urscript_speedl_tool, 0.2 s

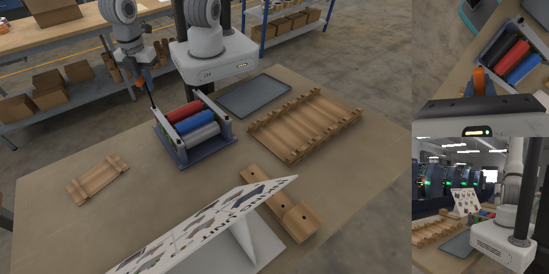R -226 358 574, 0 100 0, 97 0 -25, 17. Base. Camera 552, -7 73 68, 100 9 0

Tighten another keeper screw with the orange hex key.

speedl(in_tool([0.002, -0.002, 0.000, 0.01, 0.02, 0.02]), a=5)
rq_move(255)
set_base([0.000, 0.000, 0.00])
